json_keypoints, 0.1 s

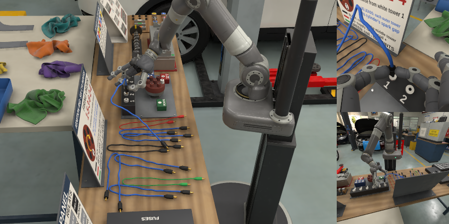R 614 -21 140, 47 64 -61, 77 -63 -6, 9, tips 0 -19 158, 30 95 177, 0 14 161, -30 94 177. Base. Camera 198 1501 1171, 11 -79 -60, -99 -17 3
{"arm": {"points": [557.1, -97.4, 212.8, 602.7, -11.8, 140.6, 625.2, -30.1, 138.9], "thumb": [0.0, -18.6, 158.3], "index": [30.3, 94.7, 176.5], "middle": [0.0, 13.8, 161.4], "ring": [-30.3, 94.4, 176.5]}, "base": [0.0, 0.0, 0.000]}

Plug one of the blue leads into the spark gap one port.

{"arm": {"points": [557.1, -97.0, 200.7, 606.5, -14.0, 128.8, 621.9, -26.6, 127.6], "thumb": [0.0, -2.9, 149.0], "index": [30.3, 94.2, 176.5], "middle": [0.0, -11.3, 144.4], "ring": [-30.3, 94.1, 176.7]}}
